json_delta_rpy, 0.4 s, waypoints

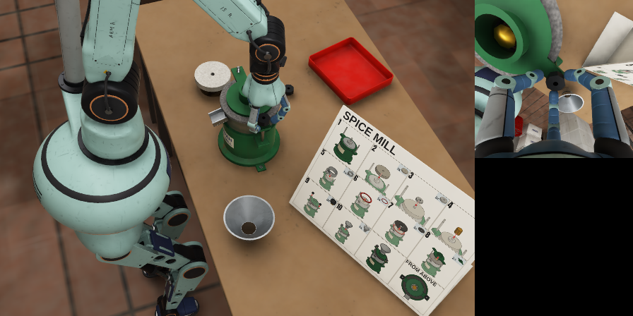R 291 -93 206, 0 0 -100, 23 -97 0, 39, tips 0 -27 146, 24 14 146, -24 13 147. Base. Camera -63 -894 1275, 20 54 -82, 94 -34 0

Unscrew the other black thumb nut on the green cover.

{"arm": {"position": {"x": 0.9, "y": 1.4, "z": 0.0}, "rotation": {"roll": 0.0, "pitch": -0.4, "yaw": -48.6}, "thumb": {"thumb_x": 0.0, "thumb_y": -0.1, "thumb_z": 0.0}, "index": {"index_x": -0.2, "index_y": 0.2, "index_z": -0.1}, "middle": {"middle_x": -0.1, "middle_y": 0.0, "middle_z": 0.0}}, "base": {"forward": -0.1, "left": 0.1, "turn_left": 0.0}}
